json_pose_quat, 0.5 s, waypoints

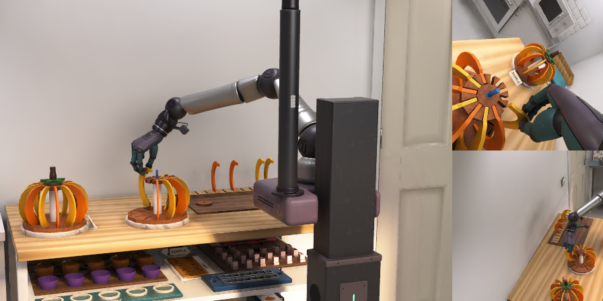R 584 388 159, 22 6 -97, -28 96 -1, 3, tips 16 37 125, 24 54 126, 7 55 126, -10 41 61, -22 40 55. Base. Camera -1805 968 637, 93 -34 -17, -34 -94 0
{"arm": {"position": [0.584, 0.388, 0.159], "rotation": [0.112, -0.142, 0.983, 0.013], "gripper": 0.003, "thumb": [0.016, 0.037, 0.125], "index": [0.024, 0.054, 0.126], "middle": [0.007, 0.055, 0.126], "ring": [-0.010, 0.041, 0.061], "little": [-0.022, 0.040, 0.055]}, "base": [0.000, 0.000, 0.000]}

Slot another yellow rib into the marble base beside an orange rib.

{"arm": {"position": [0.583, 0.387, 0.155], "rotation": [0.108, -0.137, 0.985, 0.015], "gripper": 0.000, "thumb": [0.017, 0.042, 0.123], "index": [0.023, 0.050, 0.124], "middle": [0.006, 0.053, 0.124], "little": [-0.021, 0.040, 0.055]}}
